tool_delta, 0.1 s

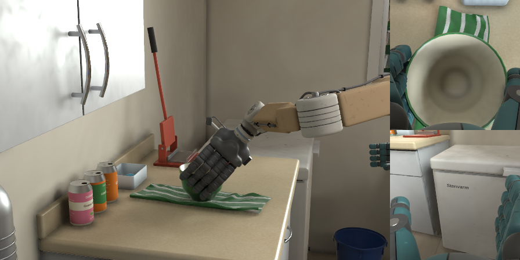R 822 671 2230, -99 13 2, 2 2 100, 156, tips 0 -96 181, 43 93 184, 14 93 184, -14 93 184, -43 93 184. L 22 527 1593, -66 74 14, 21 0 98, 156, tips 0 104 176, 43 -82 184, 14 -82 184, -14 -82 184, -43 -82 184. Camera 1521, 0 23 97, 100 0 0

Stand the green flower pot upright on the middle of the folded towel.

R500500500500500500500t500500500 L500500500500500500499t500498501i500500500m500501500r500500500l500500500
